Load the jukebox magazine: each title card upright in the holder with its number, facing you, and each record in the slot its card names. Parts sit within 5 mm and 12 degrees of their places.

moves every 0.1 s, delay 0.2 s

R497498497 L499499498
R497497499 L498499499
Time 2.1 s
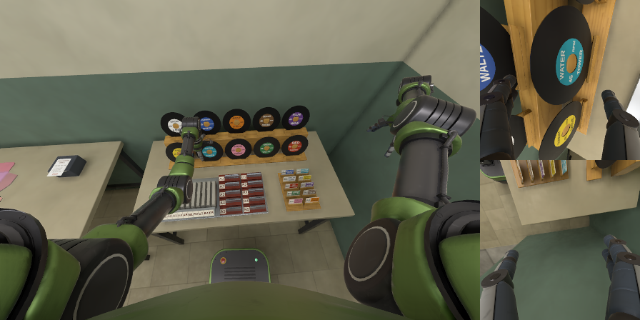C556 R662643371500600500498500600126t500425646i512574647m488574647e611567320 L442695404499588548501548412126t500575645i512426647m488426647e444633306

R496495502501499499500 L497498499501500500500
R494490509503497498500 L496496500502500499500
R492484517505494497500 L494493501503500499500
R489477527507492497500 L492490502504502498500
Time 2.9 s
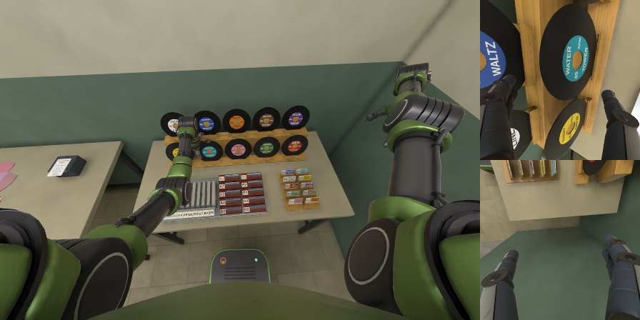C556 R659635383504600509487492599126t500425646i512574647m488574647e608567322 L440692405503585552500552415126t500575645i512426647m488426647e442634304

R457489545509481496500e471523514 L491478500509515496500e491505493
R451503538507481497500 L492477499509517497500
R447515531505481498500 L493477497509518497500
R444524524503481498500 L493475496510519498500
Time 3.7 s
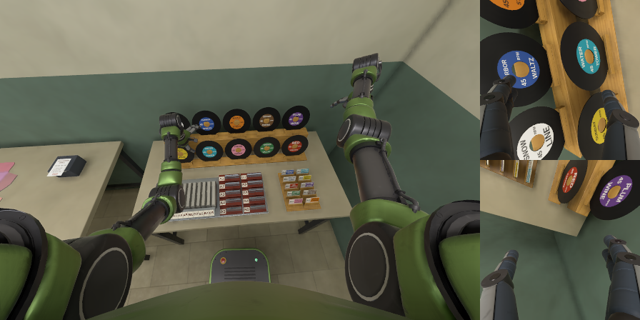C556 R627639410502597525445481581126t500425646i512574647m488574647e586591328 L435676405532572562473570433126t500575645i512426647m488426647e436639297

R439531502501481498500 L492476487510520501500
R439530498501481499500 L492476486510520502500
R440529494501481499500 L492477484510519503500
R441528490501481499500 L492478482510519504500
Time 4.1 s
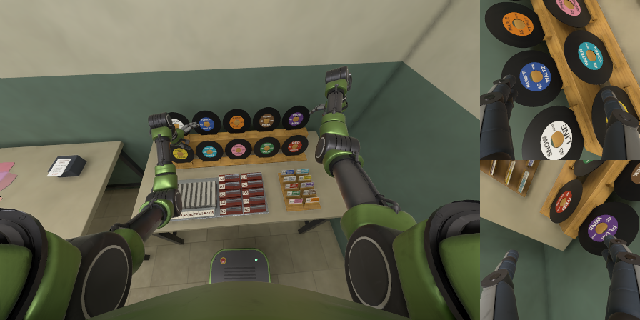C556 R609649412499597526430481569126t500425646i512574647m488574647e578603326 L433669402544566562461575448126t500575645i512426647m488426647e434641295

R442527486501482498500 L492478481510519504500
R443525483501482498500 L491478480510519505500
R444524479501482498500 L491479478510519505500
R446523475500481498500 L491479477510519506500
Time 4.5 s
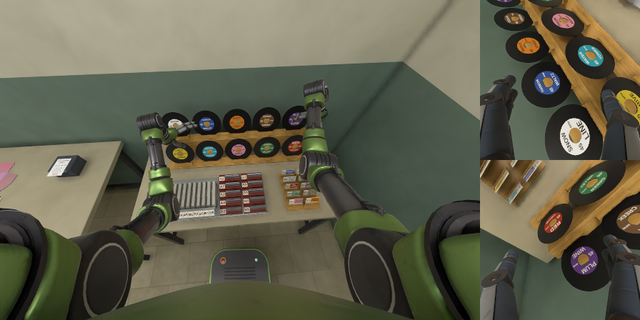C556 R586660408495596526415482549126t500425646i512574647m488574647e564621318 L431661396556560557446579470126t500575645i512426647m488426647e431643290

R447522472500481498500 L491480476510519507500
R449520469500481497500 L491481475510519508500
R452518466501482497500 L490482474510518509500
R455516462501482497500 L490482474510518509500
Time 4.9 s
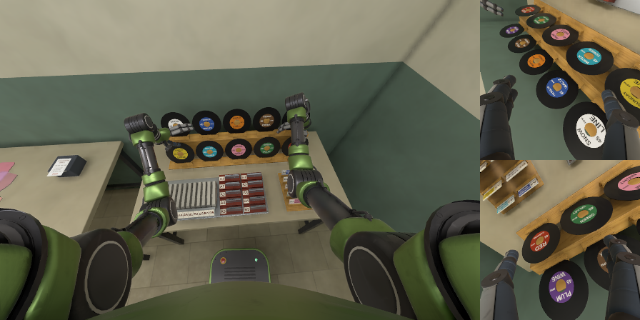C556 R570666401492597525406484532126t500425646i512574647m488574647e558630310 L428655389562559552437577489126t500575645i512426647m488426647e430644288

R457514459500482498500 L490484473509518510500
R459513457500482497500 L490485472509518510500
R462511455500482497500 L490485471509518511500
R465509453500482497500 L489486471509518512500
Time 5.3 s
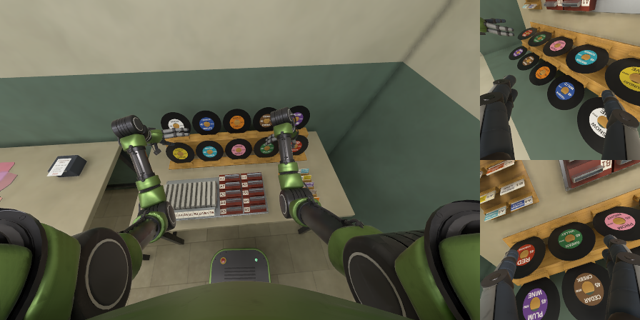C556 R553672387490597524401488508126t500425646i512574647m488574647e550644293 L424649379566561544428568515126t500575645i512426647m488426647e429647283

R468507452500482497500 L489487470508518513500
R471505450501482497500 L489488470508517513500
R474503448501482496500 L489488470508517514500
R478500447501483496500 L488489470508517514500
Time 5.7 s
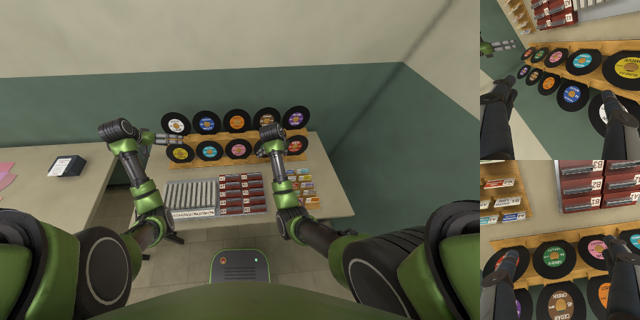C556 R541675371490597522401492487126t500425646i512574647m488574647e548651278 L420644369565566536424554537126t500575645i512426647m488426647e428648279

R481498446500483496500 L488489470508517515500
R485496446500483496500 L488490471507516515500
R488494445501483496500 L488492472506516516500
R492492446501483496500 L489495474505516516500
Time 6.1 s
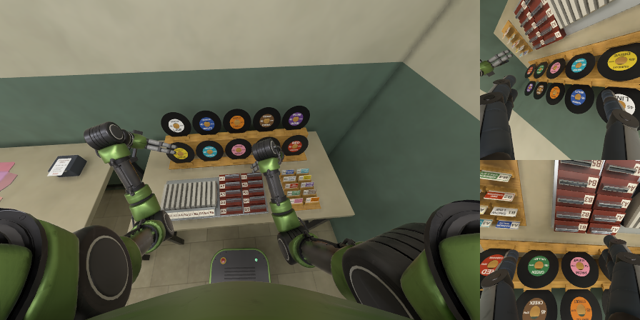C556 R534675354490597521405498467126t500425646i512574647m488574647e550656262 L416641360560574531426537556126t500575645i512426647m488426647e427650276

R495491446501483496500 L489497477504517516500
R498491449500485496500 L490499481502516515500
R501491453500486496500 L491501484501514513500
R503492460500489496500 L493502488500512511500
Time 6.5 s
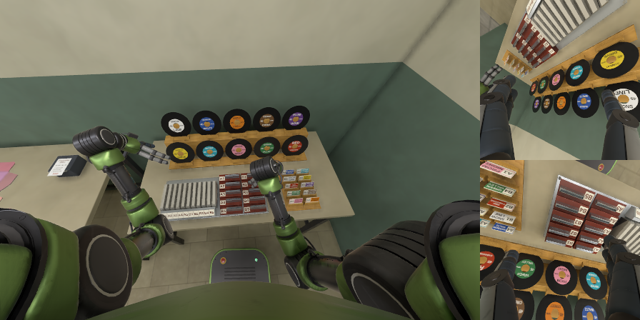C556 R531673338491597521413502451126t500425646i512574647m488574647e554657250 L412640353552582525431522569126t500575645i512426647m488426647e427651274

R504493467500491497500 L494502491500510509500
R504494476499493498500 L496502495500508506500
R503496483499495499500 L497501496500505504500
R502497490 L499501498500503503500
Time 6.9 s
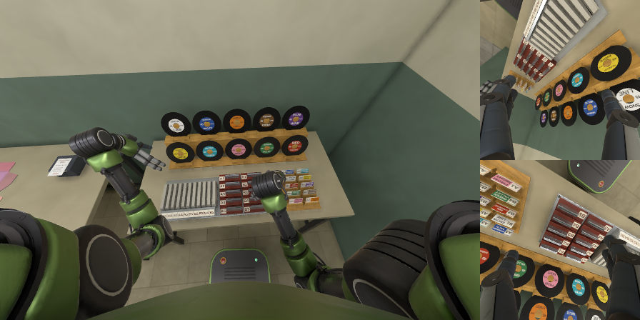C556 R532670324493598520420506440126t500425646i512574647m488574647e561657237 L409641349543588518440513579126t500575645i512426647m488426647e427651273

hold
hold
hold
R501500499
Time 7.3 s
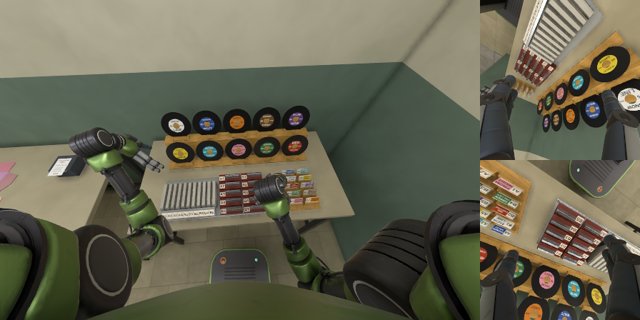C556 R533669322493598519422506438126t500425646i512574647m488574647e562657235 L408642348541589517442512581126t500575645i512426647m488426647e427651273

hold
L501499498
R502500498 L502498497
hold
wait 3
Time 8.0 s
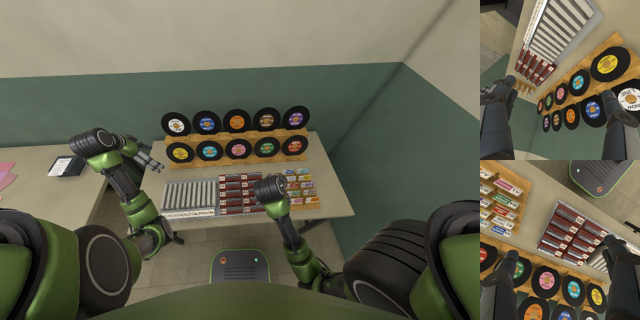C556 R533669321493598519422506438126t500425646i512574647m488574647e562657235 L408641348542589517442512581126t500575645i512426647m488426647e427651273

B500497502
B500491508
B500481516
L504498499500500500500 B500471524
B500461531
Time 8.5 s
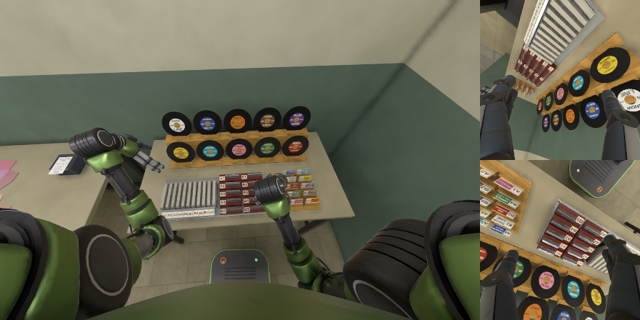C556 R534669321493598519422507438126t500425646i512574647m488574647e564657234 L409642348542589517442512581126t500575645i512426647m488426647e429651273

B501453538
B501446544
L501499499 B502440549
B502436553
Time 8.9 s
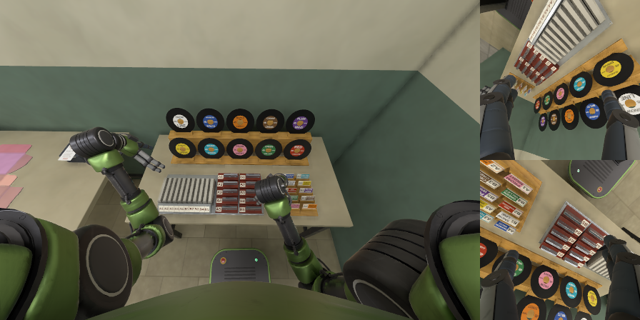C556 R534669322493598519422506438126t500425646i512574647m488574647e560657233 L410641348542589517442512581126t500575645i512426647m488426647e426651274

B503433555
B503431557
B503431557
B502432556
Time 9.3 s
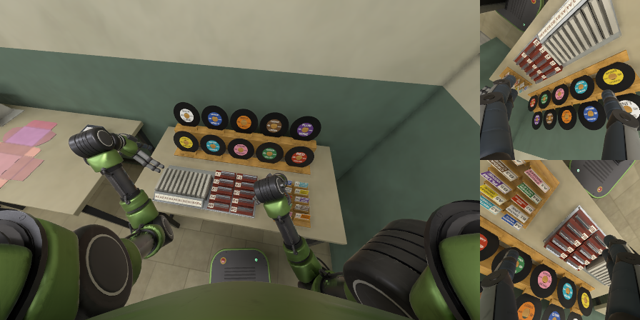C556 R533669322493598519422506438126t500425646i512574647m488574647e562657235 L409641348542589517442512581126t500575645i512426647m488426647e428651273

B502434554
B502438551
B502443547
B501450542
